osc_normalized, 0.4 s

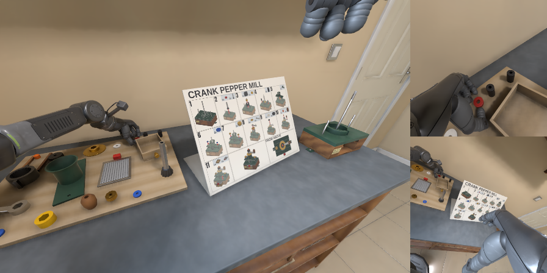R 304 -88 385, -3 0 -100, 100 0 -3, 96, tips 15 -12 123, 21 106 124, 4 106 125, -13 107 122, -28 104 102. L 769 292 10, 3 -37 -93, -100 -9 0, 18, tips 17 -24 107, 17 -70 107, 6 -43 74, -10 -40 66, -21 -39 60. Base. Head 0 17. Camera 217 1 366, 85 0 -52, 0 -100 0

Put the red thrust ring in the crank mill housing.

[-0.002, 0.000, 0.000, 0.000, 0.000, 0.000, -1.00, 0.000, 0.000, 0.000, 0.000, 0.000, 0.000, 0.000, 0.000, 0.000, 0.000, 0.000, 0.000, 0.000, 0.000, 0.000, -0.028, -0.004, 0.052, 0.000, 0.000, 0.000, 0.62, 0.000, 0.000, 0.000, 0.000, 0.000, 0.000, 0.000, 0.000, 0.000, 0.000, 0.000, 0.000, 0.000, 0.000, 0.000, 0.000, 0.000, 0.000, 0.000, 0.000]
